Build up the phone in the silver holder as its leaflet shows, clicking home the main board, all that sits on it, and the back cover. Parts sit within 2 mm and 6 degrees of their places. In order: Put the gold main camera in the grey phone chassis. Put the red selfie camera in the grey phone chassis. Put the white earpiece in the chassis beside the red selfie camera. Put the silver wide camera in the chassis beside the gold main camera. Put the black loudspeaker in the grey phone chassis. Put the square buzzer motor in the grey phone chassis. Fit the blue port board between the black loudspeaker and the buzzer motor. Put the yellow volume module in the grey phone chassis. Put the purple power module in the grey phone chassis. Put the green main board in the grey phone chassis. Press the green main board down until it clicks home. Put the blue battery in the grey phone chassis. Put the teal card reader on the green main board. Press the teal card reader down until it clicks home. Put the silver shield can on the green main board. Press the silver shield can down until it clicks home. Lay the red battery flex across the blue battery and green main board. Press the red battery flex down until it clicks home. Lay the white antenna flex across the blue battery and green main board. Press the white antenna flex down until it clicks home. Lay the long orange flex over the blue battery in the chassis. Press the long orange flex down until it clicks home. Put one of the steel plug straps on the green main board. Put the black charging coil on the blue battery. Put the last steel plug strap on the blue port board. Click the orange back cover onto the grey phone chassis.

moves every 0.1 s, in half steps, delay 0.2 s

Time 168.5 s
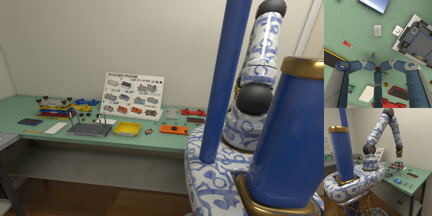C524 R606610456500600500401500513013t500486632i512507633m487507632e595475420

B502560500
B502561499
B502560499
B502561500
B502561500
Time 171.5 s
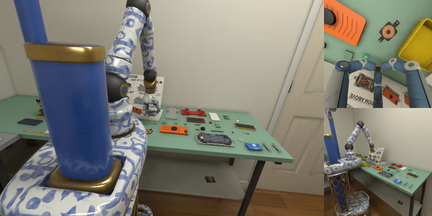C524 R486610470500600500401500513013t500486632i512507633m487507632e475475434

R601502461500510500500
R607502459500512500500
R611502457500514500500
R609502457500516500500
R609502457500516498500
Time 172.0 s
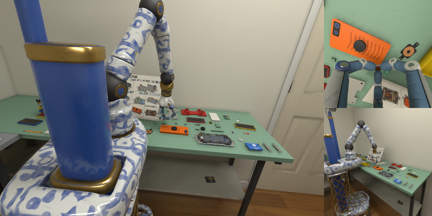C524 R511611460499600500402499522013t500486632i512507633m487507632e488476428

R611502457500516498500
R611502457500516498500
R611502457500516498500t500502499i498497498e546526480
R609502457500516500500m503498498e545528484
R609502459500518500500i497497498e549534482
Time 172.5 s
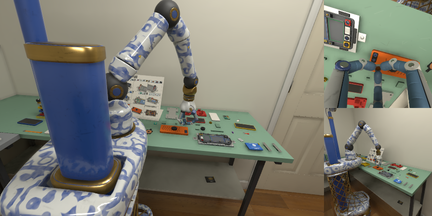C524 R541611449499600501407499536013t500486632i512507633m487507632e503481420

R609502457500518498500
R609502457500514498500
R609502459500514498500
R607502459500514498500
R599504462500512498500
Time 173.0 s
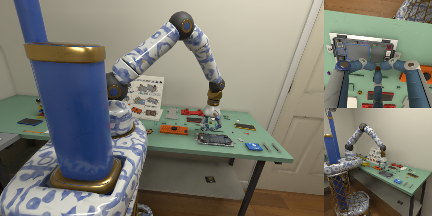C524 R570612437499600501413499549013t500485632i513506633m487507632e516491414

R582512467500508498500
R566522474500506498500
R543532484
R519536492500502498500
R504522500
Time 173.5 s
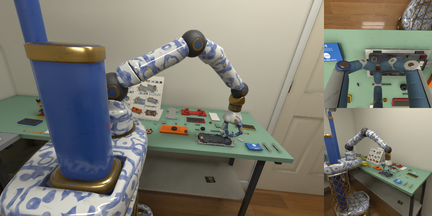C524 R593615429499600501417498556013t500485632i513506633m487507632e528505410

R500506500
R498500500
hold
hold
hold
R501510506500508500500
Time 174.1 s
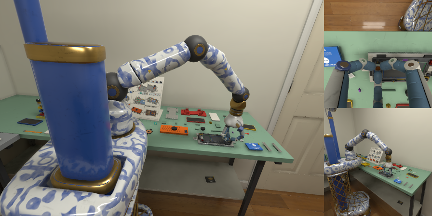C524 R594619428499600501418499557013t500485632i513506633m487507632e530509410

R501520508500512502500i496499498
R501516506500508502500
R500506502500504500500
hold
R500500502
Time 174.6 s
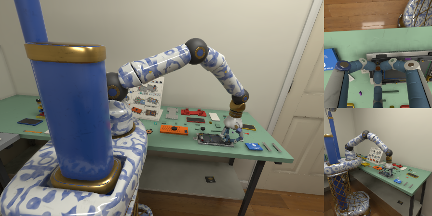C524 R594622429499600501421498562013t500485632i513507633m487507632e531512411

hold
hold
R500500498500498498500
R500502498
R500504500
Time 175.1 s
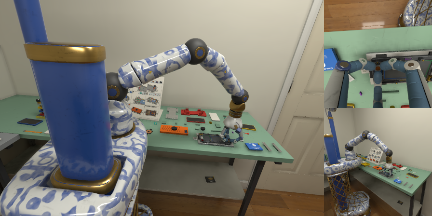C524 R594622429499600501422499562013t500485632i512507633m487507632e531512411

R500504500
R500504500
R500504500
hold
hold
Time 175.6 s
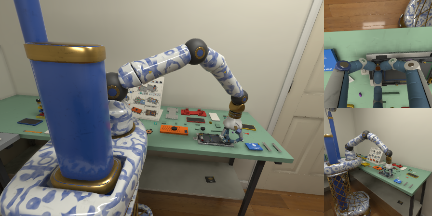C524 R594623429500600500421499561013t500485632i512507633m487507632e531512411

Rt500502499i497499498m502498499
Rt500501500i499500500m501499500
Rt500499500i501500500m499500500
Rt500498500i501501500m499501500
Rt500497500i502501500m498501500
Rt500497500i503502500m497502500
Ri503502500
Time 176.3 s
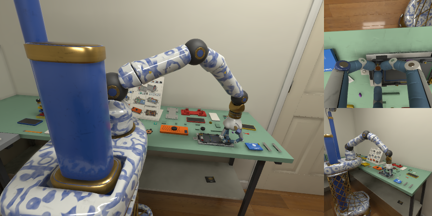C524 R594624429500600500421499561015t500484632i513507633m487507632e531512411

hold
hold
hold
R498476500500502500500t500496500i503502499m497502500
R492452503500506500500
R465444511500514502500
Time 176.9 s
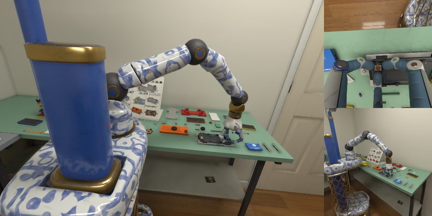C524 R594624429500600500421499561021t500482632i516509633m484509632e531512411

R434454522498522504500
R408470530498530504500
R393488535500534504500
R385496538500540504500
R385500538499544506500
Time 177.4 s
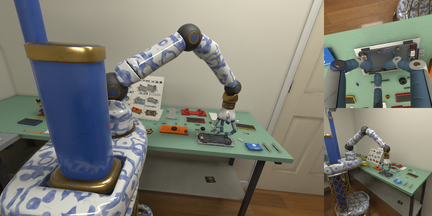C524 R582612433498600500432499573028t500478632i519511632m481511632e522498414

R387500538499546506500
R387500538497550506500
R385498538497552506500
R385500538497554506500e439472539
R385500536497554506500e439476537
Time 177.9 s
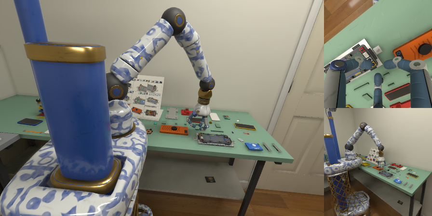C524 R552612443495600500466498594028t500478632i519511632m481511632e508486422

R387500536497554506500
R389500537497554506500
R387500538497554506500
R387500538495552506500
R389498537495552506500
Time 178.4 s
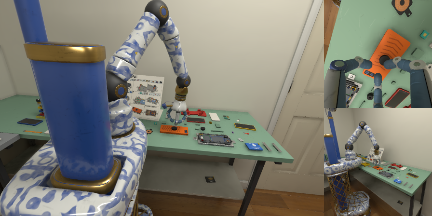C524 R521612453491600501515501599028t500478632i519511632m481511632e491480431

R389498537495550506500
R389500537495548506500
R389500537495546506500
R389500537494542504500
R393500535496538504500
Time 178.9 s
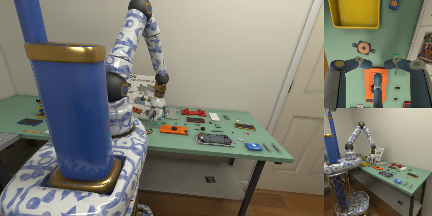C524 R491612463487599500558507581028t500478632i519511632m481511632e474477437

R400504532496532504500
R418516527496526504500
R436528521498518502500
R461536513500512502500
R480536504500508502500
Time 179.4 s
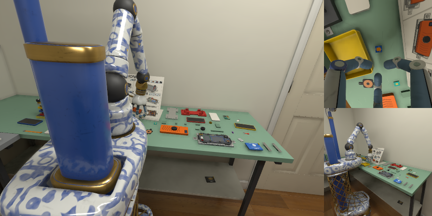C524 R463614471484599500581513557028t500478632i519511632m481511632e459477442

R494522501
R498508500
hold
hold
R499502508487498483500
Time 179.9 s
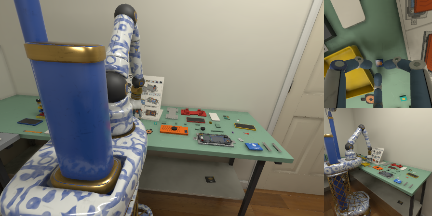C524 R457621473483598501584514552028t500478632i519511632m481511632e459482447

R497502514475496468500
R495498514482496471500
hold
hold
hold
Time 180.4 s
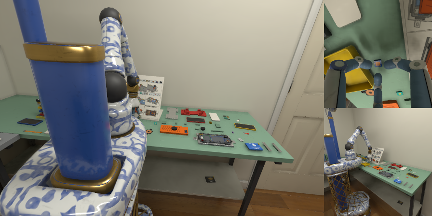C524 R457621475497599489585508552028t500478632i519511632m481511632e441486450

hold
R500500500
R500502500
R498506498
R498510496
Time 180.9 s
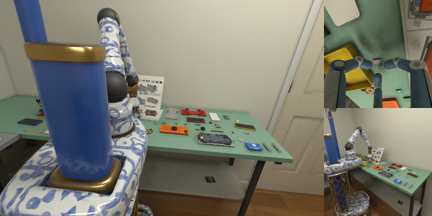C524 R457621475499599489585507552028t500478632i519511632m481511632e440486450

R498510496
R498510498
R500510498
R502510498500502500500
R500510498
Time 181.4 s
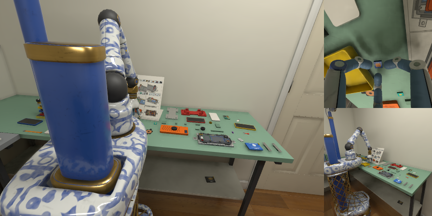C524 R457624474499599489585507552028t500478632i519511632m481511632e440488451

R500510500
R500510500
R500510498
R500510498
R500510500
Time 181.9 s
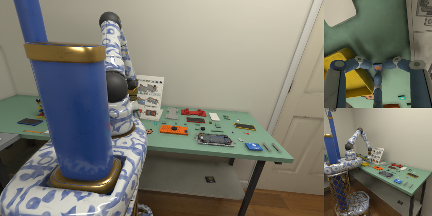C524 R457626474499599489585507552028t500478632i519511632m481511632e441489453

R500510500
R500498498i501500502
hold
hold
hold
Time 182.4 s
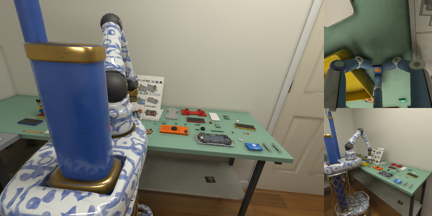C524 R457628474499599489585507552028t500478632i518511631m481511632e441490454

R500500500
hold
Ri500500501
R500498500
Rt500505500i496498500m504498500
hold
Rt500504500i495497499m504498500
Rt500503500i496498500m504498500
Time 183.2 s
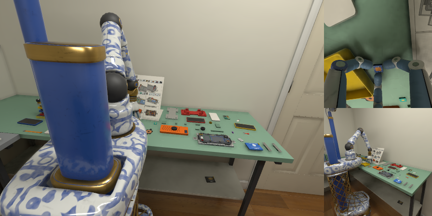C524 R457627474499599489585507552024t500480632i517510633m483510632e441490453

Rt500499500i499500500m501499500
Rt500501499i497498498m503498498
Rm503498497
Rt500503499i496498498m504498498
Rm504498498
hold
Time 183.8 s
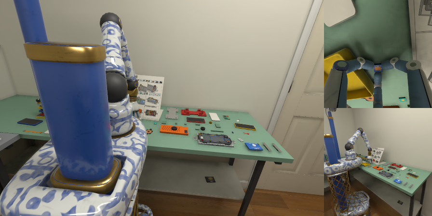C524 R457627474499599489585507552020t500482632i515508633m485509633e441490453

hold
R500480502
R504458504500502500500
R518438502500508498500
R540432497500514498500
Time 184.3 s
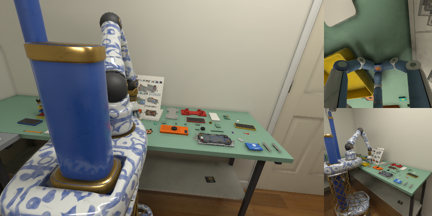C524 R457626474499599489585507552020t500482633i515509633m485509633e441489452

R573450486500520500500
R602474473500524500500
R616492466500526498500
R615498464500528498500
R615500464500532498500
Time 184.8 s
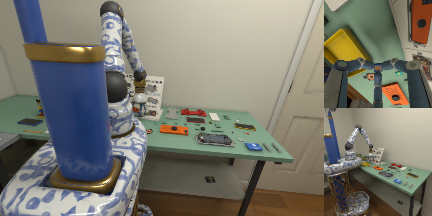C524 R471613471497599490592506539019t500482633i515509633m485509633e447480445

R617498464500534498500
R617498464502534498500
R617500464502536498500
R617500464500538498500
R617500464500536500500e565530513
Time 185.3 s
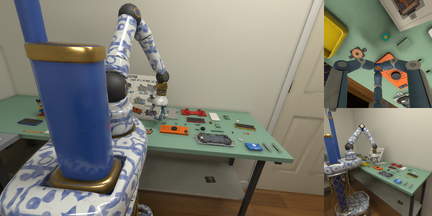C524 R503612462495600491599506512019t500482633i515509633m485509633e466482446

R618498466500536500500t500503498i497497497m504497497e565532509
R618498466500538498500e569534504
R617500464500538498500e572538500
R617500464500536498500e574542498
R617500464500534498500e576548494
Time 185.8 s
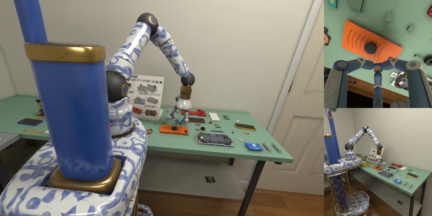C524 R534612453492599493597506477019t500482633i515508633m485509633e484490449

R618500466502534500500e575552488
R620498466502532500500
R618498466500528498500
R614500466500526498500
R606502469500524498500
